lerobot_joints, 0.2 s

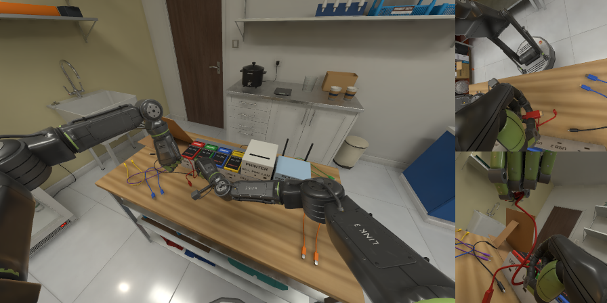R joints 71 2 -108 69 -33 -36 128, 598 183 119, 51 51 -69, 62 34 71, 0, tips 19 40 105, 20 49 106, 7 45 62, -10 43 56, -22 42 51. L joints 95 45 -92 82 107 -89 -133, 536 245 214, 50 -8 -86, 84 27 47, 0, tips 16 -36 105, 19 -56 108, 6 -45 62, -10 -43 56, -22 -41 51. Torso joints 468. Base. Head 4 39. Camera 110 8 628, 77 5 -63, 7 -100 0
{"right_j1.pos": 71.5, "right_j2.pos": 2.4, "right_j3.pos": -107.6, "right_j4.pos": 69.1, "right_j5.pos": -32.6, "right_j6.pos": -36.2, "right_j7.pos": 128.0, "right_grip.pos": 0, "right_thumb_x.pos": 18.7, "right_thumb_y.pos": 40.3, "right_thumb_z.pos": 105.2, "right_index_x.pos": 19.7, "right_index_y.pos": 49.3, "right_index_z.pos": 106.1, "right_middle_x.pos": 6.8, "right_middle_y.pos": 44.8, "right_middle_z.pos": 62.4, "right_ring_x.pos": -9.9, "right_ring_y.pos": 43.0, "right_ring_z.pos": 55.8, "right_little_x.pos": -21.6, "right_little_y.pos": 41.8, "right_little_z.pos": 50.5, "left_j1.pos": 95.0, "left_j2.pos": 45.2, "left_j3.pos": -92.4, "left_j4.pos": 81.5, "left_j5.pos": 107.3, "left_j6.pos": -88.7, "left_j7.pos": -133.5, "left_grip.pos": 0, "left_thumb_x.pos": 16.4, "left_thumb_y.pos": -35.6, "left_thumb_z.pos": 104.9, "left_index_x.pos": 18.5, "left_index_y.pos": -56.3, "left_index_z.pos": 108.2, "left_middle_x.pos": 6.5, "left_middle_y.pos": -44.7, "left_middle_z.pos": 62.4, "left_ring_x.pos": -9.9, "left_ring_y.pos": -42.5, "left_ring_z.pos": 56.0, "left_little_x.pos": -21.6, "left_little_y.pos": -41.5, "left_little_z.pos": 51.2, "t1.pos": 468.3, "forward.pos": 0.0, "left.pos": 0.0, "turn_left.pos": 0.0, "pan.pos": 3.8, "tilt.pos": 39.0}

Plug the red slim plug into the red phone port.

{"right_j1.pos": 71.5, "right_j2.pos": 2.4, "right_j3.pos": -107.6, "right_j4.pos": 69.2, "right_j5.pos": -32.6, "right_j6.pos": -36.2, "right_j7.pos": 128.0, "right_grip.pos": 0, "right_thumb_x.pos": 20.9, "right_thumb_y.pos": 59.3, "right_thumb_z.pos": 92.0, "right_index_x.pos": 23.7, "right_index_y.pos": 31.3, "right_index_z.pos": 92.9, "right_middle_x.pos": 6.8, "right_middle_y.pos": 44.9, "right_middle_z.pos": 62.4, "right_ring_x.pos": -10.0, "right_ring_y.pos": 43.2, "right_ring_z.pos": 55.6, "right_little_x.pos": -21.3, "right_little_y.pos": 41.5, "right_little_z.pos": 50.7, "left_j1.pos": 93.0, "left_j2.pos": 48.1, "left_j3.pos": -89.6, "left_j4.pos": 81.0, "left_j5.pos": 110.9, "left_j6.pos": -84.6, "left_j7.pos": -126.0, "left_grip.pos": 0, "left_thumb_x.pos": 19.6, "left_thumb_y.pos": -54.3, "left_thumb_z.pos": 93.8, "left_index_x.pos": 23.1, "left_index_y.pos": -36.2, "left_index_z.pos": 94.4, "left_middle_x.pos": 6.5, "left_middle_y.pos": -44.7, "left_middle_z.pos": 62.3, "left_ring_x.pos": -10.0, "left_ring_y.pos": -42.7, "left_ring_z.pos": 55.7, "left_little_x.pos": -21.0, "left_little_y.pos": -40.6, "left_little_z.pos": 51.9, "t1.pos": 468.3, "forward.pos": 0.0, "left.pos": 0.0, "turn_left.pos": 0.0, "pan.pos": 3.8, "tilt.pos": 39.0}
